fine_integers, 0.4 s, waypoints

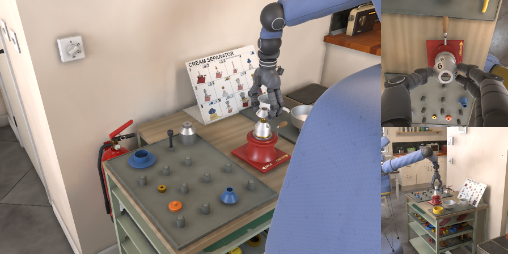R 707 -184 206, 0 0 -100, -98 -20 0, 52, tips 0 -38 177, 15 37 178, -15 37 178. Base. Camera -289 521 849, 80 -33 -51, -39 -92 -3
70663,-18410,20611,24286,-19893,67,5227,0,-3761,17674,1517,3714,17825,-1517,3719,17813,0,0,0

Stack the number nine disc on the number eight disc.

70669,-18403,16227,24303,-19906,71,3739,0,-3224,17582,1517,3237,17749,-1517,3260,17733,1,0,1
